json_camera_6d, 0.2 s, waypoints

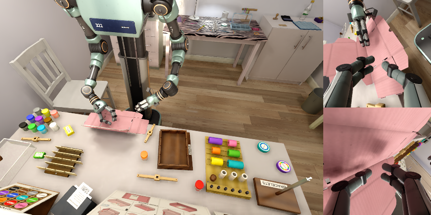R -309 82 974, 65 76 -5, 75 -65 -15, 19, tips 0 -20 146, 12 18 147, -12 15 146. L -139 13 968, -80 52 30, 39 8 92, 15, tips 0 18 145, 12 -13 146, -12 -15 146. Base. Camera 817, 1 -67 -74
{"right": {"position": [-0.309, 0.082, 0.974], "rotation": [0.147, -0.060, 0.987, 0.749, -0.645, -0.151], "gripper": 0.019, "thumb": [0.000, -0.020, 0.146], "index": [0.012, 0.018, 0.147], "middle": [-0.012, 0.015, 0.146]}, "left": {"position": [-0.139, 0.013, 0.968], "rotation": [-0.454, -0.851, 0.263, 0.388, 0.077, 0.918], "gripper": 0.015, "thumb": [0.000, 0.018, 0.145], "index": [0.012, -0.013, 0.146], "middle": [-0.012, -0.015, 0.146]}, "base": [0.000, 0.000, 0.000]}

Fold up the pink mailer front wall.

{"right": {"position": [-0.317, 0.074, 0.970], "rotation": [0.298, -0.242, 0.923, 0.727, -0.569, -0.384], "gripper": 0.040, "thumb": [0.000, -0.029, 0.146], "index": [0.012, 0.027, 0.147], "middle": [-0.012, 0.028, 0.147]}, "left": {"position": [-0.172, -0.011, 1.000], "rotation": [-0.549, -0.832, 0.084, 0.201, -0.034, 0.979], "gripper": 0.030, "thumb": [0.000, 0.024, 0.145], "index": [0.012, -0.023, 0.147], "middle": [-0.012, -0.023, 0.147]}, "base": [0.000, 0.000, 0.000]}
